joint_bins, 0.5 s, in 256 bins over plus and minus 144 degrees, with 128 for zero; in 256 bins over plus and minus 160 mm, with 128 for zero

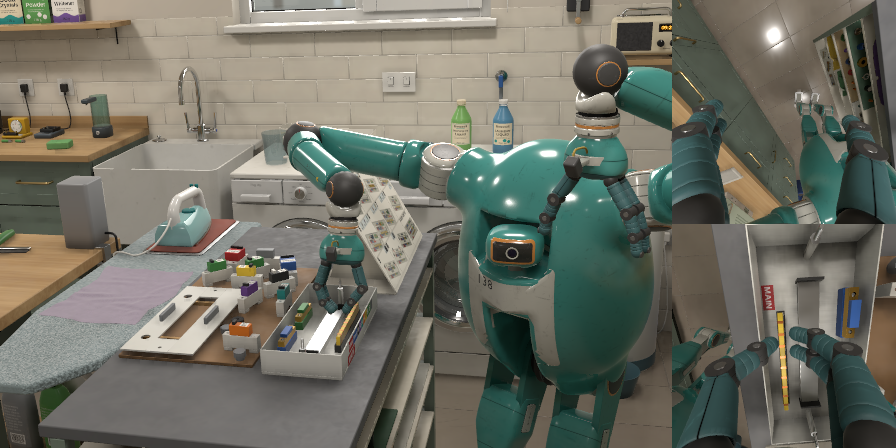R joints 86 86 -72 134 89 -74 129, 373 -241 984, 19 6 -98, 49 -87 4, 12, tips 0 -15 145, 12 14 146, -12 14 146. L joints 120 81 -72 92 -62 115 -46, 405 305 1252, 0 0 -100, 0 -100 0, 126, tips 0 75 145, 12 -74 147, -12 -74 147. Torso joints 480. Base. Camera 1467 837 1647, -68 -67 -30, -69 72 -5

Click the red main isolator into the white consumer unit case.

125 140 129 128 133 131 109 159 128 100 128 128 156 128 128 155 128 128 128 128 128 128 128 128 255 128 128 128 128 128 128 128 128 128 128 128 128 128
